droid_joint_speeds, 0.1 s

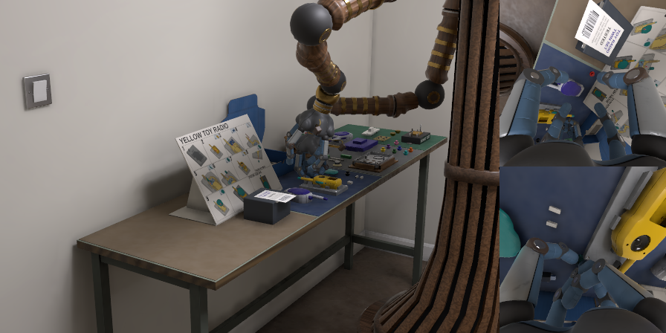R joints -22 7 -15 85 6 -84 -30, 508 97 8, 6 13 -99, 38 91 14, 7, tips 0 -24 161, -26 0 110, 0 2 164, 17 0 143. L joints 79 79 -147 136 14 -69 -20, 391 353 167, 33 12 -94, 22 96 20, 80, tips 0 50 179, 50 0 179, 0 -50 179, -50 0 179. Torso joints 565. Base. Camera -689 2228 783, 54 -79 -28, -83 -56 -1

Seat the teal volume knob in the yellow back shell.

[0.00, 0.00, 0.00, 0.00, 0.00, 0.00, 0.00, 0.98, 0.000, 0.000, 0.000, 0.000, 0.000, 0.000, 0.000, 0.000, 0.000, 0.000, 0.000, 0.000, 0.00, 0.00, 0.00, 0.00, 0.00, 0.00, 0.00, 0.59, 0.000, 0.000, 0.000, 0.000, 0.000, 0.000, 0.000, 0.000, 0.000, 0.000, 0.000, 0.000, 0.000, 0.000, 0.000, 0.00]
